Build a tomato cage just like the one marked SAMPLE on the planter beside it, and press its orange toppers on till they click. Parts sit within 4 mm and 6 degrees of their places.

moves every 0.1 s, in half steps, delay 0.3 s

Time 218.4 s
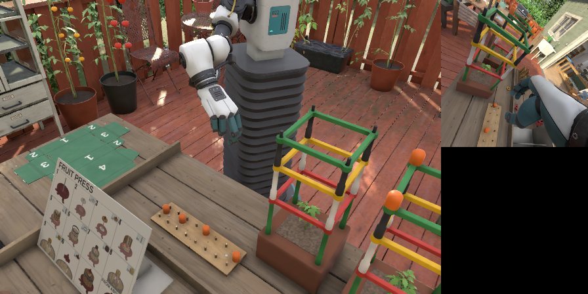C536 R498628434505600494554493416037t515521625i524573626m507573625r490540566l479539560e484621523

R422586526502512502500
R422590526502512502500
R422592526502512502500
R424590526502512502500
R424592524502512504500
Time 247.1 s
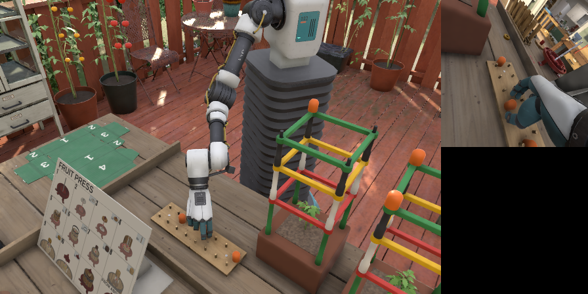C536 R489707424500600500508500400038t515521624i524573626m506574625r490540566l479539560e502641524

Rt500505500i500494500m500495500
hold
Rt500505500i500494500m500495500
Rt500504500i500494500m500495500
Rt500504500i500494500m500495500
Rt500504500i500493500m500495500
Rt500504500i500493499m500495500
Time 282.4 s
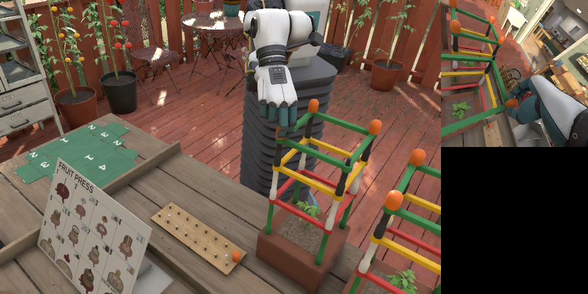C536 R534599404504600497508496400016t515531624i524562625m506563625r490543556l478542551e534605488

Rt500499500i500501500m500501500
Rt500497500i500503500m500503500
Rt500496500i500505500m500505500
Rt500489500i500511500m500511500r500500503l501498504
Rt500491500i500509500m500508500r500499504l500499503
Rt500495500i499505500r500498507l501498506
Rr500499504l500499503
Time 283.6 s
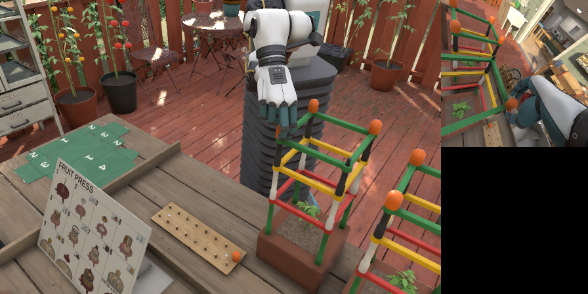C536 R534599405504600497508496400038t515520624i523574625m506574625r490541564l478540558e534605488

R502434504r500499501l501500501
R502438502
R502452504r500500501
R502470504
hold
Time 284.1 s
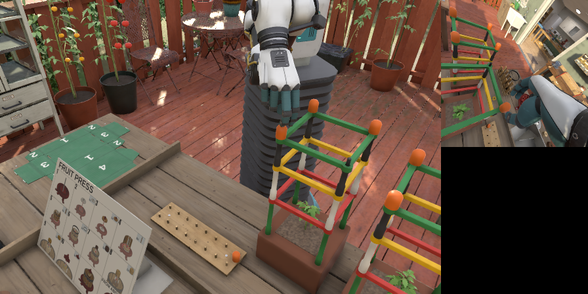C536 R534587404504600497508496400038t515520624i523574625m506574625r490540565l479539559e536596485

hold
hold
B503499504
B511497515
B522495530
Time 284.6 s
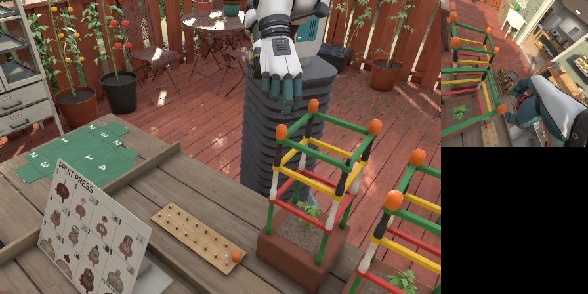C536 R534584404504600497509496400038t515520624i523574625m506574625r490541566l479539559e537593485

B530493541
B532492543
B528493538
B518495525
hold
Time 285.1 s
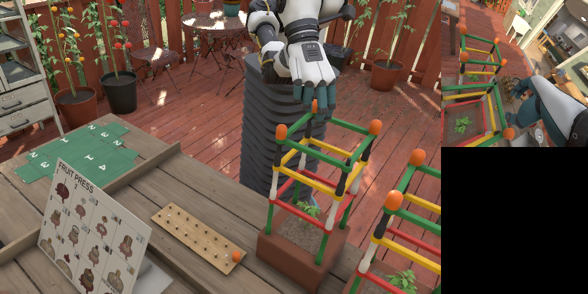C536 R554584389505600497519496402038t515520624i523574625m506574625r490541566l479539559e549593470

hold
hold
R500498502
hold
hold
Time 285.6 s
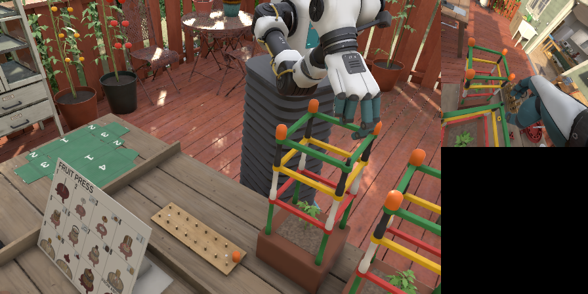C536 R562583386505600496523495403038t515520624i523574625m506574625r490541566l479539559e553594464

hold
hold
hold
hold
hold
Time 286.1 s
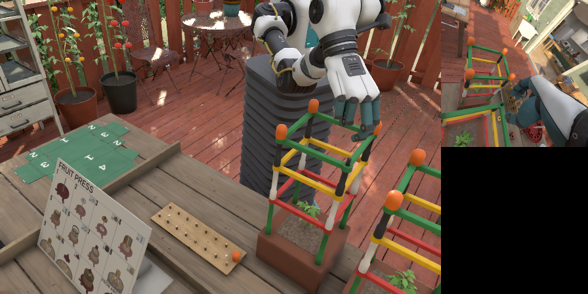C536 R563584384505600497523496403038t515520624i523574625m506574625r490541566l479539559e554593464

R488514497500498500500
R471532492500494500500
R449556488500492502500
R435568485500488502500
R424580484500486502500
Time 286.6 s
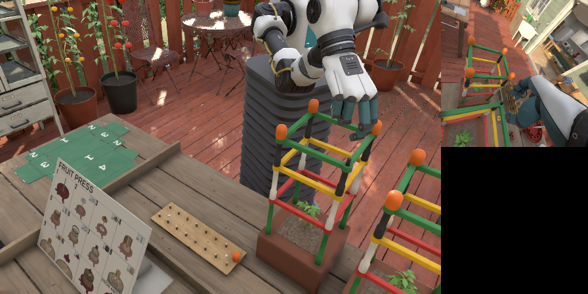C536 R561587383505600497525496403038t515520624i523574625m506574625r490541566l479539559e551595464

R422586484500486502500
R423590490500486502500
R426590498500486502500
R427590510500486502500
R428592522500486502500
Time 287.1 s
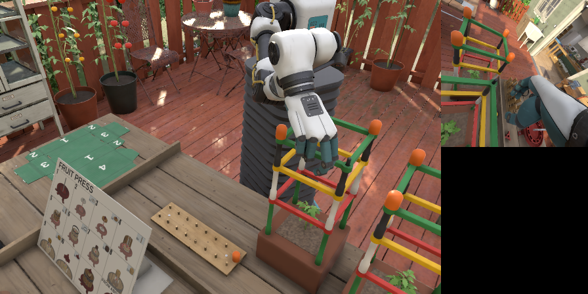C536 R543607379503600498535497406038t515520624i523574625m506574625r490541566l479539559e534605466

R432592534500486502500
R437592545500486502500
R442590555500486502500
R447588562500486502500
R451588562502486500500
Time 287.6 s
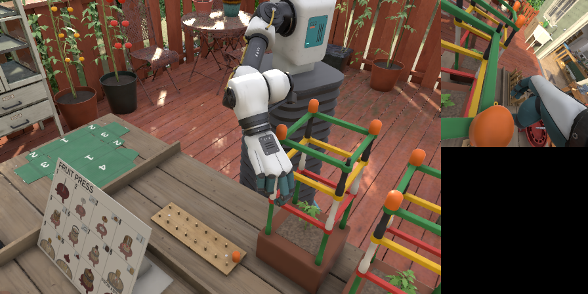C536 R526630384501600499546498411038t515520624i523574625m506574625r490541566l479539559e512616477

R455588560502488500500
R462590549502490500500
R473590538500492502500
R484592523
R493590513
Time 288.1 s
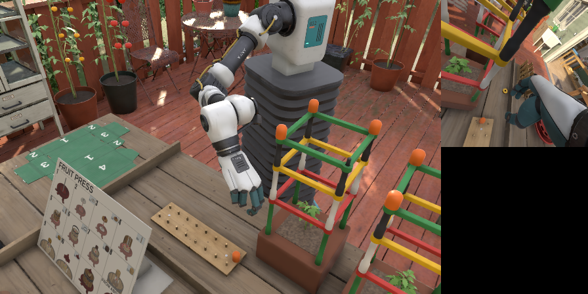C536 R514652397500600500555500417038t515520624i523574625m506574625r490541566l479539559e489619494

R498586506
R500584502500500500500
R502580502
R502580502
R502580504
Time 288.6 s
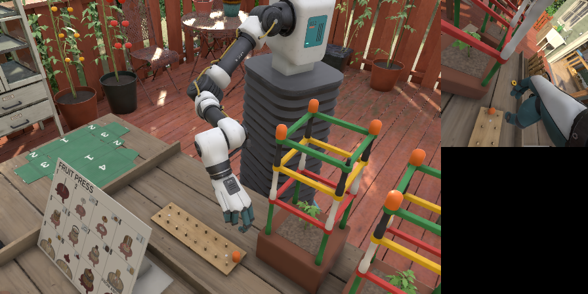C536 R512676400500600500557500418038t515520624i523574625m506574625r490541566l479539559e491626499

R502580502
R502568502
R502550502
R502528502
hold
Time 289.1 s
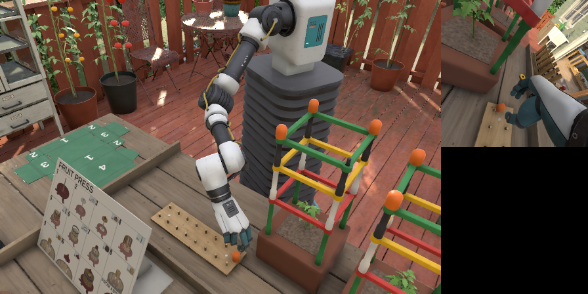C536 R512695400500600500557500418038t515520624i523574625m506574625r490541566l479539559e500633498

hold
R500496504
hold
hold
hold
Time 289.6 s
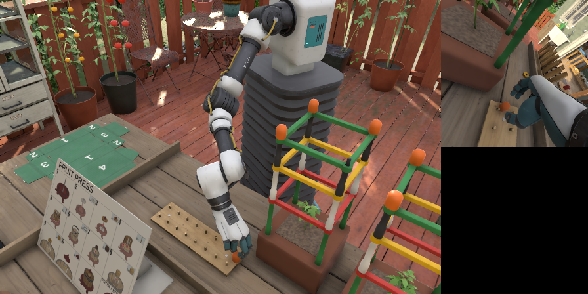C536 R512697400500600500557500418038t515520624i523574625m506574625r490541566l479539559e502634497

R502508500
R502520498
R502532498
R502534500
R502532502
R502524502
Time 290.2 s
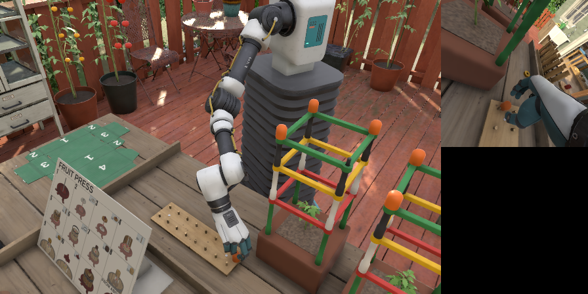C536 R512701399500600500557500418038t515520624i523574625m506574625r490541566l479539559e505635496

R502512502
R502504504
hold
hold
hold
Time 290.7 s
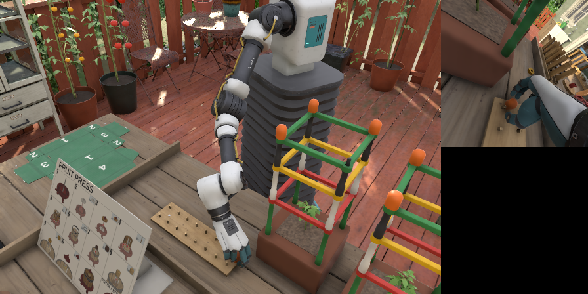C536 R512707399500600500557500418038t515520624i523574625m506574625r490541566l479539559e509635493

Rt500505500i500496500m500496500
hold
Rt500505500i500496500m500496500
Rt500504500i500496500m500496500
Rt500504500i500496500m500496500
Rt500504500i500496500m500496500
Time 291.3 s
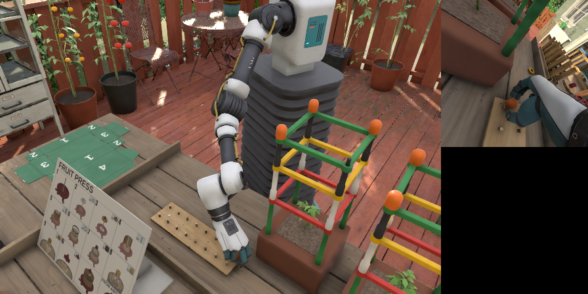C536 R512707399500600500557500418030t515525624i523570625m506570625r490541566l479539559e509635493

Rt500504500i500496500m500496500
Rt500504500i500496500m500496500
Rt500499500i500495500m500496500
Rt500502499i500499500m501500500
Rt501509498i500498499m500498499r500500499l500500499
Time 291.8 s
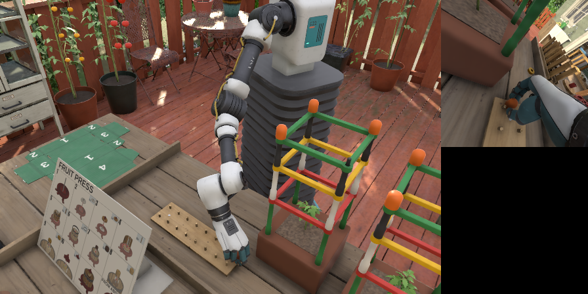C536 R512707399500600500557500418019t515530625i524564626m506564625r490541566l479539559e509635493

Rt502517495i499496498m500496498r500500497l500500497
R502492502t502518494i499492497m499493497
R502474502t501516495m499492497r500500497
R500450502i499491497r500500497l501501498
R500424504l501501498
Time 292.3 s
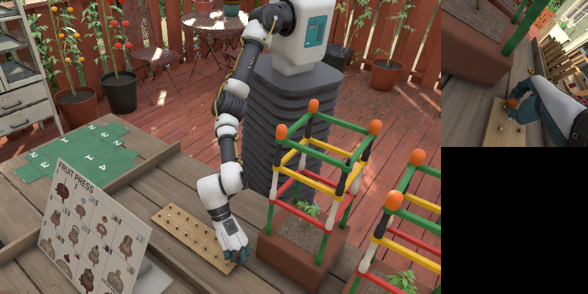C536 R512707399500600500557500418016t516532624i524564625m506564625r490540564l479539557e509635493

R500406504m500492497r500500497l501501498
R502396504i498492498l500500498
R502396504r500501497l500500498
R502398504
R500398502r500501498l500501498
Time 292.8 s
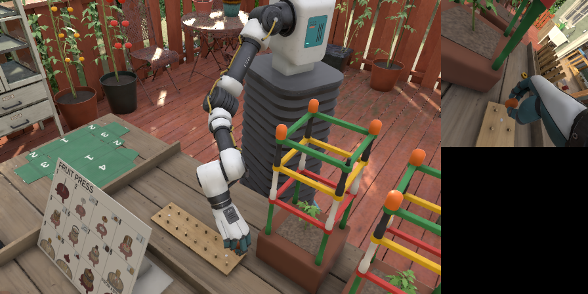C536 R512690399500600500557500418016t515532624i524563625m506563625r490540560l479540554e499632498

R500396502
R502394500r499501498
R508394495
R513394489
R522396474500504500500
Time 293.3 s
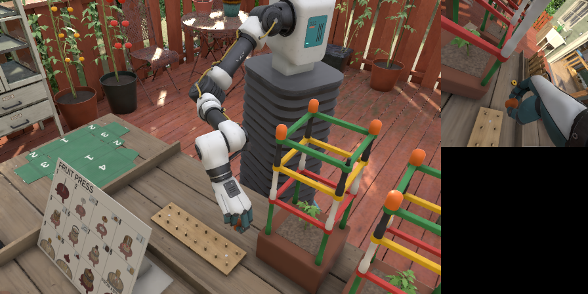C536 R512666399500600500557500418016t515532624i523563625m506563625r490542557l478541551e489623498

R533398461500506500500
R544402446500508500500
R551406440500508500500
R557408437500510500500
R559408441500510500500
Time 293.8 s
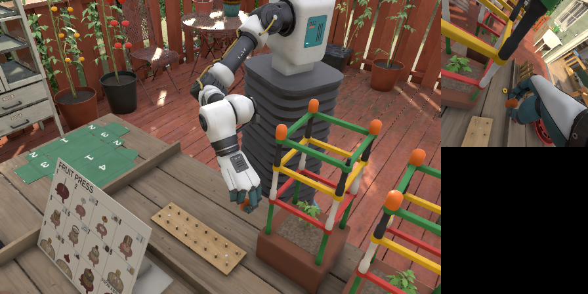C536 R517643392500600500554500416016t515532624i523563625m506563625r490542556l478541551e497619487

R562402451500510500500
R567400461498510502500
R572400474498510502500
R577402484498510500500
R578404496500510500500
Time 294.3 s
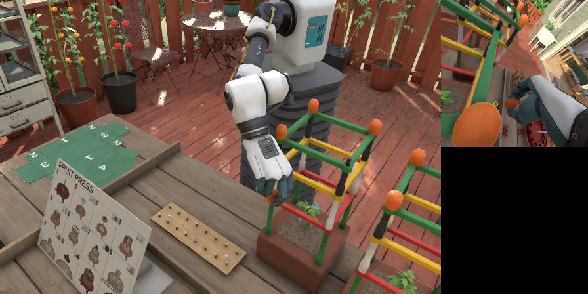C536 R531621378500600500547500412016t515532624i523563625m506563625r490542556l478541551e524608469

R581406506500510500500
R583406513500510502500
R584410517498510500500
R582426520498508500500
R572452518500508500500
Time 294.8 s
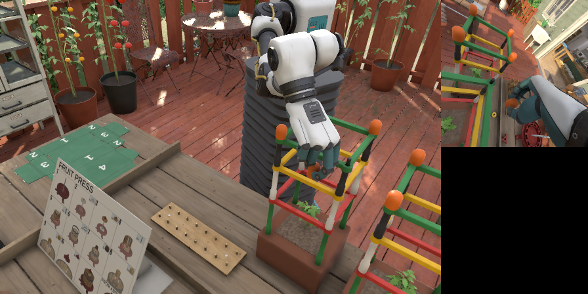C536 R552597377500600500539500408016t515532624i523563625m506563625r490542556l478541551e543595463

R549488514
R523516508
R504524504
hold
hold
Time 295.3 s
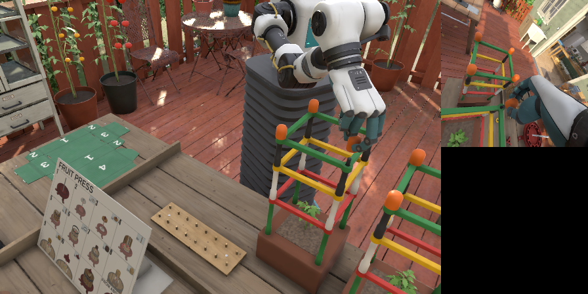C536 R565591379500600500534500406016t515532624i523563625m506563625r490542556l478541551e554591464

R502496506
hold
hold
hold
R500496502
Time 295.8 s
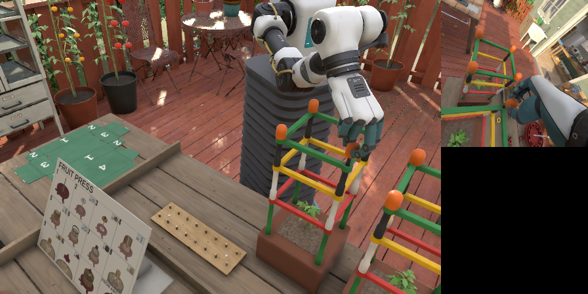C536 R564593379500600500534500406016t515532624i523563625m506563625r490542556l478541551e554593464

hold
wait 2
R500500506
R498504506
R498514506
R500518504
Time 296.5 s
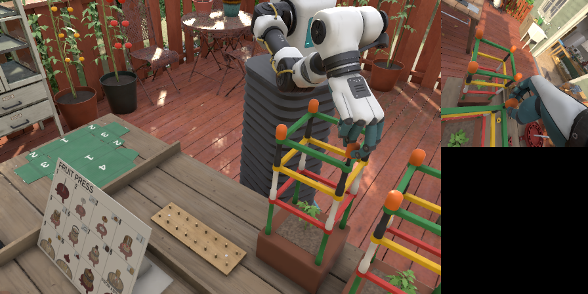C536 R564593379500600500534500406016t515532624i523563625m506563625r490542556l478541551e554593464

R502524504
R502520504
R500514504
hold
hold
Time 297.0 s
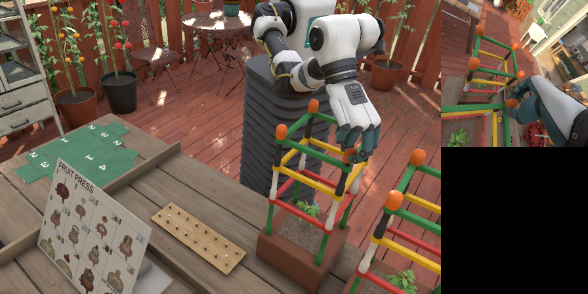C536 R564598379500600500534500406016t515532624i523563625m506563625r490542556l478541551e553597465

R502496504
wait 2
Rt500511497i499494498m500493497r500501500
Rt500504499i500498499m500498499
Rt500499500i500501500m500501500r500499500
Rt500497500i500504500m500504500r500499500
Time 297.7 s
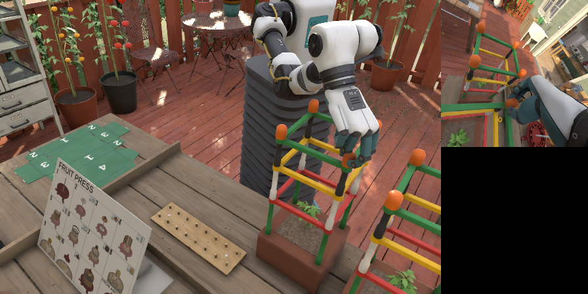C536 R564599379500600500534500406016t515532624i523563625m506563625r490542556l478541551e553598465

Rt500496500i500505500m500505500
Rt500493500i500507500m500507500r500500503l500499501
Ri500504500m500504500r500499504l500498505
Rt500497500r500499507l500499504
Rt500499500
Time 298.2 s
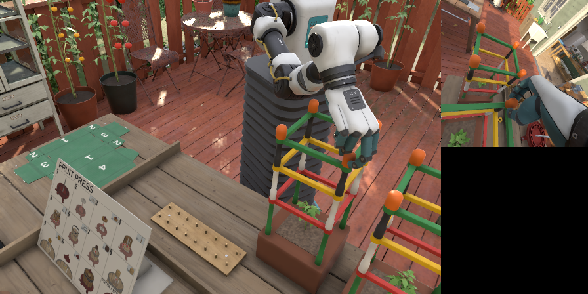C536 R564599379500600500534500406025t515528624i523568625m506568625r490542556l478541551e553598465

R500492504r500500504l501500502
R500488504
R502478504r500500502l500500502
R502470504l500500502
R502464502
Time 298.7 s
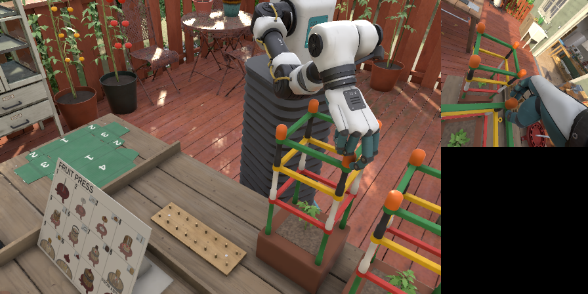C536 R564598379500600500534500406032t515523624i523571625m506571625r490541564l479540557e553597465

R502466500
R507472489l501500501
R510482479
R512490475
R510496479
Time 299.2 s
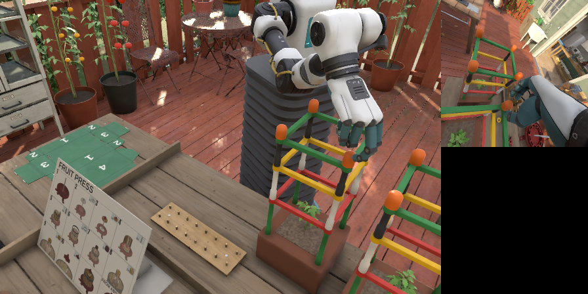C536 R565592378500600500535500406032t515523624i523571625m506571625r490540566l479540559e554591464

R507502487
R504506498
R500510502
R500514504
R500518502
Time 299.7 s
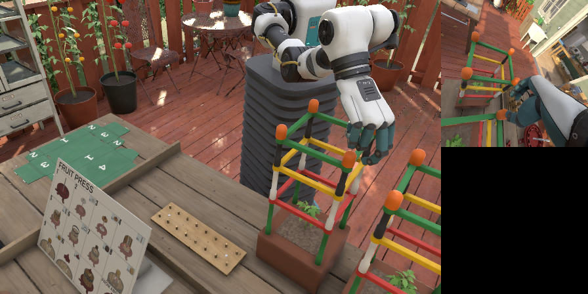C536 R566592373500600500535500406032t515523624i523571625m506571625r490540566l479540559e556584463

R502524500
R502532498
R502540496
R500540494
Rt500497501
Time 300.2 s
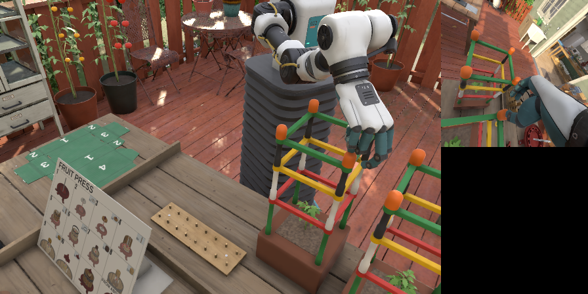C536 R566593374500600499534499406031t515524624i523571625m506571625r490540566l479540559e556586463

hold
Rt499494502
hold
Rt499493503
R504530498t499492503
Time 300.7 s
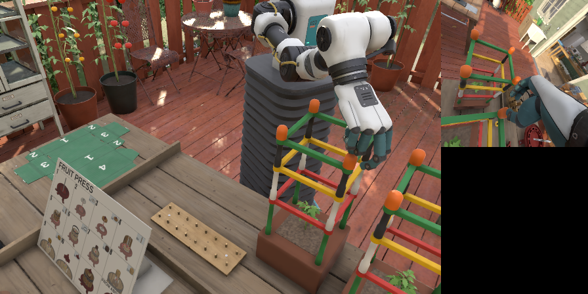C536 R566594373500600499534499406029t516527623i523571625m506571625r490540566l479540559e555585463

R504520500t499492503
R504510502
R504498502
R503490508
R501484514t499497500
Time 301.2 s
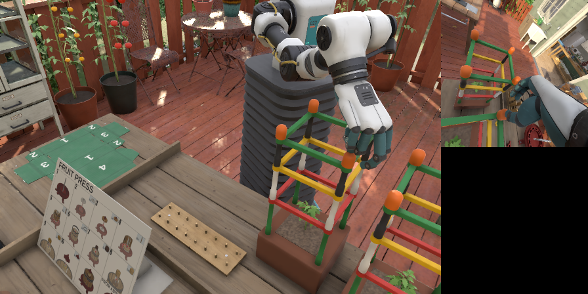C536 R566593374500600501534500406033t516522625i523571625m506571625r490540566l479540559e556585463

R496484526t499500499
R491490535t500503498
R489506535t501504498
R492522525t501503499
R497530512
